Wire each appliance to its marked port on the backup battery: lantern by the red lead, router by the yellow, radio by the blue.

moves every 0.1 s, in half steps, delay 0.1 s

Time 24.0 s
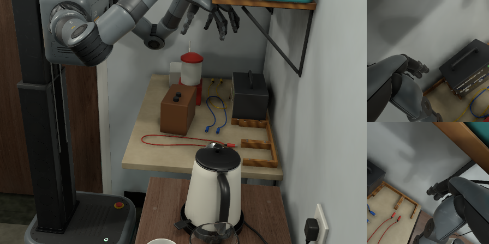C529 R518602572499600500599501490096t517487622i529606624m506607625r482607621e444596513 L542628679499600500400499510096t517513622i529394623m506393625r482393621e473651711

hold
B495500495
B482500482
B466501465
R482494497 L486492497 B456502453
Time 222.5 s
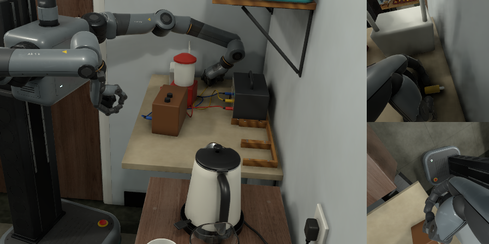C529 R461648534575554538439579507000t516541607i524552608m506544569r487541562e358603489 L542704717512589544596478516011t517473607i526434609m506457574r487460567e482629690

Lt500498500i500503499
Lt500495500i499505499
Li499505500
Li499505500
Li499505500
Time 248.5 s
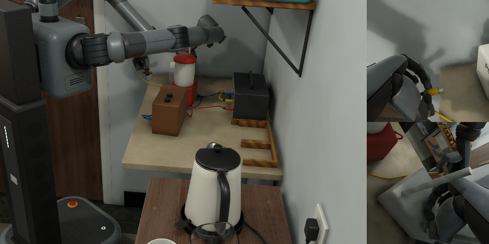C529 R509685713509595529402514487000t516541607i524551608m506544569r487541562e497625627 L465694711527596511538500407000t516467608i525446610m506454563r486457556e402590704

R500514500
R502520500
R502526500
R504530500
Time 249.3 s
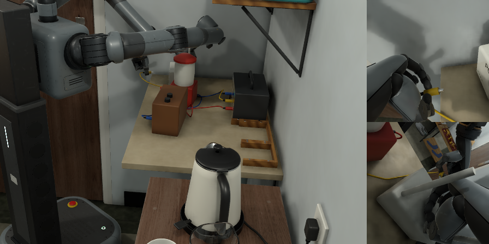C529 R508685713508595530402513487000t515540606i524549606m506544569r487541562e497626628 L464694711527596511538500407000t516467608i525446610m506454563r486457556e402590704

R508544501i500502502
hold
Rt501502500
R510546501
hold
Ri500503502
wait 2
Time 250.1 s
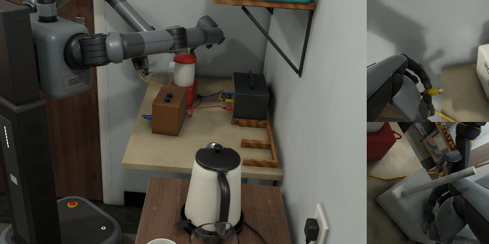C529 R508685713508595529402512487000t515540606i524549606m506544569r487541562e497627628 L464694711527596511538500407000t516467608i525446610m506454563r486457556e402590704

Rt501501500
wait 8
L526506506500504500500
L546508507500508500500
L550508508500508500500
L544508507500508498500
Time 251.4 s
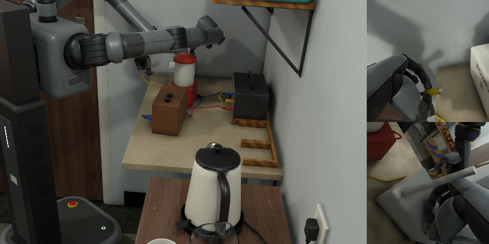C529 R508685713508595529402512487000t515539606i524549606m506544569r487541562e497627628 L469694711528595511534500406000t516467608i525446610m506454563r486457556e404592703

L532508506498506498500
L520506505
L512504505500502500500
Lt501491497i499510493
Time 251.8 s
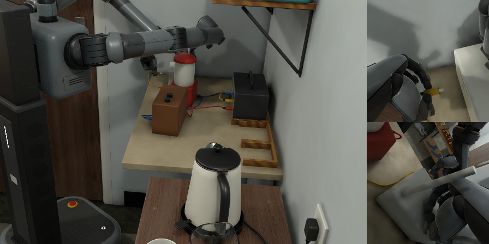C529 R508685713508595529402512487000t515539606i524549606m506544569r487541562e497627628 L474695711529595509531500405000t516467608i525446610m506454563r486457556e405594703

Ri500504502
hold
hold
hold
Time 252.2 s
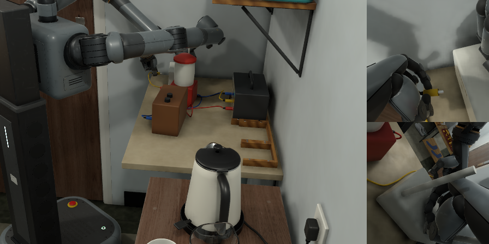C529 R508685714508595529402512487000t515539606i524549605m506544569r487541562e497627628 L474695711530595509530500405000t514466608i525446610m506454563r486457556e405594703

Ri500503503 L506506506
L510508507
L510510507
hold
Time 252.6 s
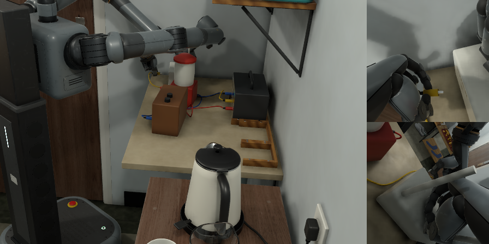C529 R508685714508595529402512487000t515539606i524549605m506544569r487541562e497627628 L475695712530595509530500405000t514466608i525446610m506454563r486457556e405594703

hold
Lt504491497
hold
hold
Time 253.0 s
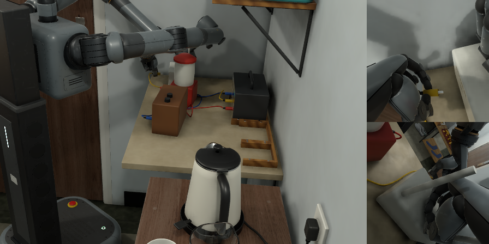C529 R508685714508595529402512487000t515539606i524549605m506544569r487541562e497627628 L475695712530595509530500405000t514466608i525446610m506454563r486457556e406594703

L520502503500488500500
L532500502500478500500
L534502500500480500500
L532504500500488500500t504489496i499512491
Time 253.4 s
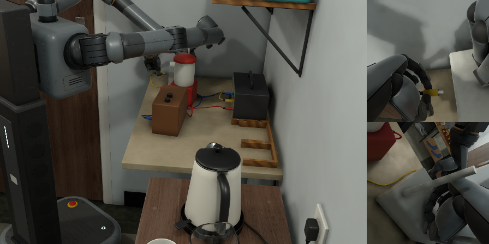C529 R508685714508595529402512487000t515539606i524549605m506544569r487541562e497627628 L479695712529595513540500408000t514466608i525446610m506454563r486457556e408597702

L526504504500494500500t505487495i499514490
L518504505
L514506503
L514506503
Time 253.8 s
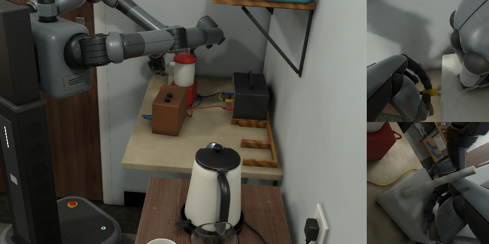C529 R508685714508595529402512487000t515539606i524549605m506544569r487541562e497627628 L482694712528595514544500410000t514466608i525446610m506454563r486457556e411600700

L512504505
L512504505t504492497i499510493
Lt505490496i499512491
Lt506488495i499514490
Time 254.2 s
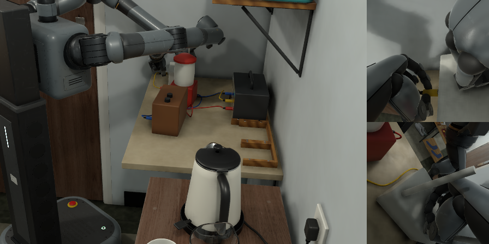C529 R508685714508595529402512487000t515539606i524549605m506544569r487541562e497627628 L483694712528595514544500410000t514466608i525446610m506454563r486457556e411601699

Lt506486493i499515488
Lt506484492i499517487
Lt507482491i499518485
Lt507481491i499519485
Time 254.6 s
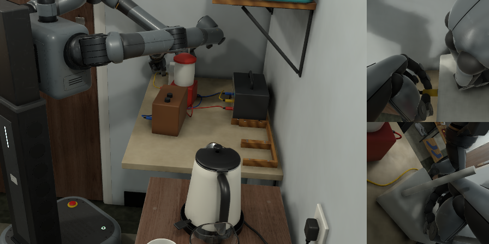C529 R508685714508595529402512487000t515539606i524549605m506544569r487541562e497627628 L483694712529595514544500410000t513466608i525446610m506454563r486457556e411601699

hold
hold
hold
hold
L510504505
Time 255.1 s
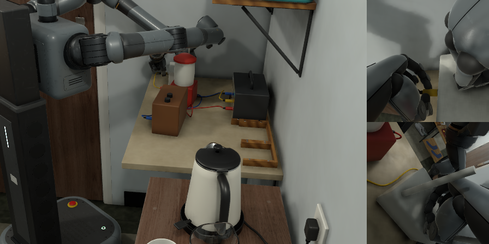C529 R508685714508595529402512487000t515539606i524549605m506544569r487541562e497627628 L483694712529595514544500410000t513465608i525446610m506454563r486457556e411601699

L512504505
L514504503
Rt501501500 L516504503
L518504503
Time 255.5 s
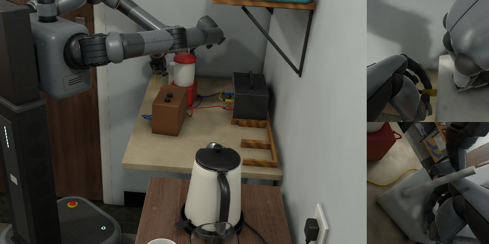C529 R508685714508595529402512487000t515539606i524549605m506544569r487541562e497627628 L484694712528595514544500410000t513465607i525446610m506454563r486457556e412601699

L518504501
L518504501
L520504501
hold
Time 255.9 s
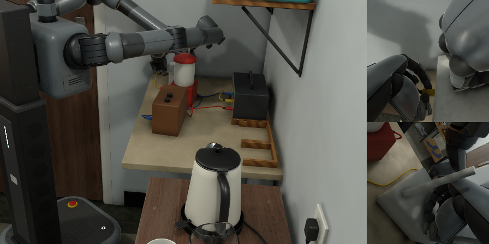C529 R507685713508595529402512487000t515539606i524549605m506544569r487541562e497627628 L484694712528595514544500410000t512464607i525446610m506454563r486457556e412602699

R510544501
hold
Lt510484491i498520484
R510544499
L518504499
R510546501
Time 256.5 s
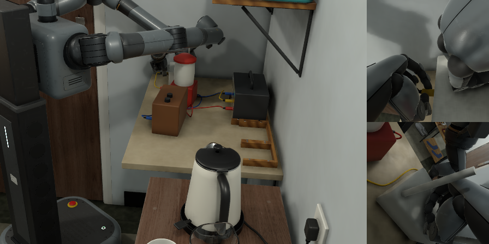C529 R507685713508595529402512487000t515539606i524548605m506544569r487541562e497627628 L485694712528595514544500410000t512464607i525446610m506454563r486457556e412602699

hold
L518504499
hold
L520504499
hold
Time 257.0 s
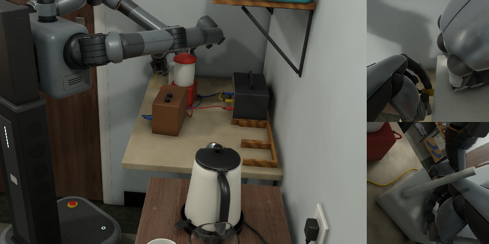C529 R507685713508595529402512487000t515539606i524548605m506544569r487541562e497627628 L485694712528595514544500410000t512464607i525445610m506454563r486457556e412603698

Lt511484491
hold
hold
L518504499500496500500
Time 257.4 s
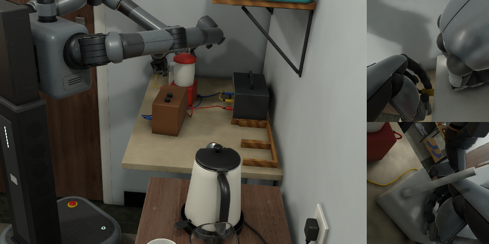C529 R508685713508595529402512487000t515538606i524548605m506544569r487541562e497627628 L485695712528595514544500410000t512464607i525445610m506454563r486457556e412603698

L518504497500492500500
L514504499500492500500
L514504499
L514504501498498500500
